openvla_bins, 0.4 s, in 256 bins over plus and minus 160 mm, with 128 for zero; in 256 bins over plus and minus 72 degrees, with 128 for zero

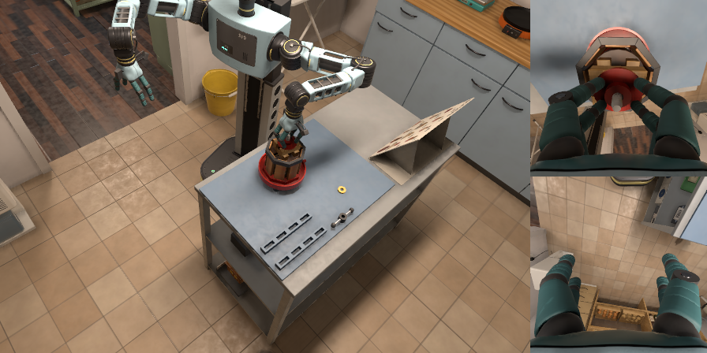R -471 -303 1355, -9 59 80, 83 48 -27, 112, tips 19 -66 131, 19 66 131, -19 66 131, -19 -66 131. L 87 -141 1425, -9 59 80, -86 36 -36, 37, tips 19 28 131, 19 -26 131, -19 -26 131, -19 26 131. Base. Camera 1285, 9 -60 -80

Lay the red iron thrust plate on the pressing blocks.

128 128 128 128 128 128 255 128 128 128 128 128 128 128 128 128 128 128 128 131 109 103 128 128 128 21 128 121 126 128 135 126 128 135 126 128 121 126 128 128 128
